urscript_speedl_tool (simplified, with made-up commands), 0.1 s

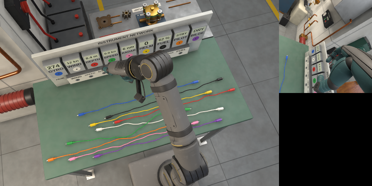R -74 672 320, -4 99 14, -92 -9 38, 24, tips 13 13 91, 14 63 92, 6 37 62. Base. Camera 1181, -1 93 37, 100 1 0

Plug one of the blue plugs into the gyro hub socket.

speedl(in_tool([0.019, 0.045, 0.121, -0.18, -0.02, -0.70]), a=5)
rq_move(184)
set_thumb([0.000, 0.000, 0.000])
set_index([0.000, 0.000, 0.000])
set_middle([0.000, 0.000, 0.000])
set_base([0.000, 0.000, 0.00])
